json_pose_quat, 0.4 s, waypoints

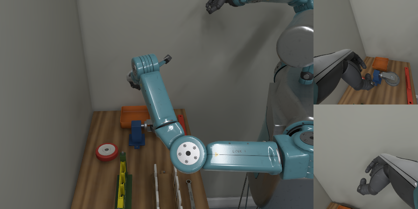R 411 -360 1440, 78 11 -62, 22 -97 12, 12, tips 17 27 107, 18 64 108, 6 44 75. L 565 8 1229, -18 -41 -89, -90 44 -2, 11, tips 17 -28 107, 18 -63 108, 6 -43 74. Base. Camera 273 858 1745, 23 -81 -54, -96 -28 0
{"right": {"position": [0.411, -0.360, 1.440], "rotation": [0.004, 0.890, 0.127, 0.438], "gripper": 0.012, "thumb": [0.017, 0.027, 0.107], "index": [0.018, 0.064, 0.108], "middle": [0.006, 0.044, 0.075]}, "left": {"position": [0.565, 0.008, 1.229], "rotation": [0.192, 0.511, -0.828, 0.131], "gripper": 0.011, "thumb": [0.017, -0.028, 0.107], "index": [0.018, -0.063, 0.108], "middle": [0.006, -0.043, 0.074]}, "base": [0.000, 0.000, 0.000]}

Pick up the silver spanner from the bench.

{"right": {"position": [0.411, -0.360, 1.441], "gripper": 0.004, "thumb": [0.017, 0.030, 0.106], "index": [0.017, 0.063, 0.108], "middle": [0.007, 0.044, 0.074]}, "left": {"position": [0.591, -0.013, 1.171], "rotation": [0.116, 0.417, -0.898, 0.079], "gripper": 0.006, "thumb": [0.018, -0.029, 0.107], "index": [0.018, -0.061, 0.107], "middle": [0.006, -0.044, 0.074]}}
